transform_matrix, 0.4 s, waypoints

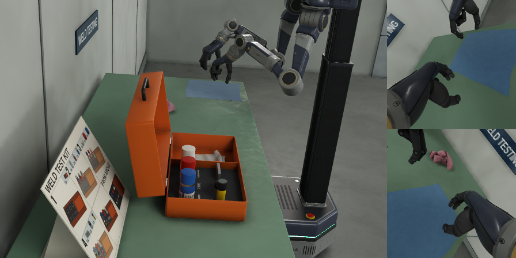R 486 -136 117, 1 0 -100, 86 51 1, 50, tips 15 14 124, 24 79 125, 6 79 125, -10 40 66, -22 40 60. L 441 82 123, 0 -1 -100, -79 62 0, 50, tips 15 -14 124, 24 -79 126, 6 -80 125, -10 -40 66, -22 -40 59. Base. Camera 617 2332 837, -2 -92 -40, -100 0 7
right matrix: -0.511 0.860 0.006 0.486 0.860 0.511 0.004 -0.136 0.001 0.008 -1.000 0.117; gripper: 0.050; thumb: 0.015 0.014 0.124; index: 0.024 0.079 0.125; middle: 0.006 0.079 0.125; ring: -0.010 0.040 0.066; little: -0.022 0.040 0.060
left matrix: -0.618 -0.786 -0.001 0.441 -0.786 0.618 -0.005 0.082 0.005 -0.003 -1.000 0.123; gripper: 0.050; thumb: 0.015 -0.014 0.124; index: 0.024 -0.079 0.126; middle: 0.006 -0.080 0.125; ring: -0.010 -0.040 0.066; little: -0.022 -0.040 0.059
base: 0.000 0.000 0.000

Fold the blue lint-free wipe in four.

right matrix: -0.084 0.996 0.004 0.460 0.996 0.084 -0.001 -0.208 -0.002 0.004 -1.000 0.065
left matrix: -0.180 -0.984 0.004 0.459 -0.984 0.180 0.001 0.024 -0.001 -0.004 -1.000 0.066; index: 0.023 -0.079 0.126; middle: 0.006 -0.079 0.125; little: -0.021 -0.040 0.060
